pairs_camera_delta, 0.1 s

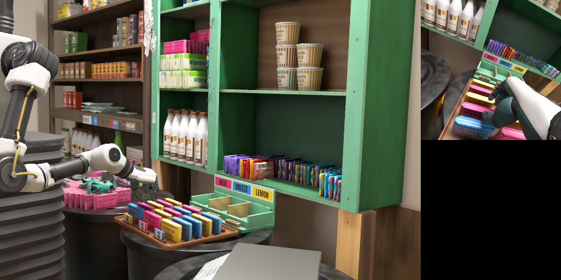R -209 186 1538, 8 88 47, 87 -29 39, 14, tips 15 26 125, 15 67 125, 6 44 74, -10 40 66, -22 39 60. Base. Camera 1087, 2 -99 -11

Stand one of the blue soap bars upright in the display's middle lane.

position x=-30 y=+5 z=-6 rotation rx=-1.6 ry=-7.4 rz=-1.6 thumb thumb_x=+0 thumb_y=+0 thumb_z=+0 index index_x=+0 index_y=+1 index_z=+0 middle middle_x=+0 middle_y=+0 middle_z=+1 ring ring_x=+0 ring_y=+0 ring_z=+0 little little_x=+0 little_y=+0 little_z=+0 | base forward=+0 left=+0 turn_left=+0.0
